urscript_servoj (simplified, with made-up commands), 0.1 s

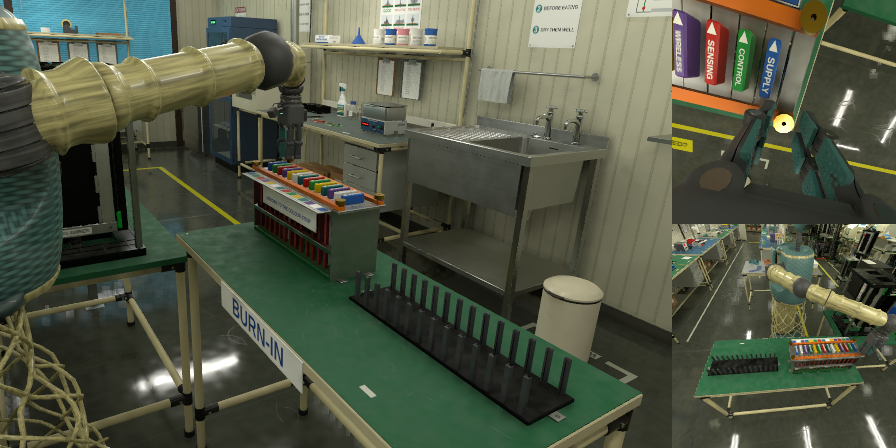R joints 101 -4 70 49 -68 -83 -118, 915 189 229, 0 0 -100, 21 98 0, 32. Torso joints 671. Base. Camera -84 -1080 538, 65 69 -32, 73 -68 4
servoj([1.7697, -0.0657, 1.2302, 0.8559, -1.1813, -1.4422, -2.0650])
rq_move(182)
set_torso([0.671])
set_base([0.000, 0.000, 0.0000])

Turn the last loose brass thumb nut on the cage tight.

servoj([1.7623, -0.0652, 1.2471, 0.8513, -1.1981, -1.4535, -2.4655])
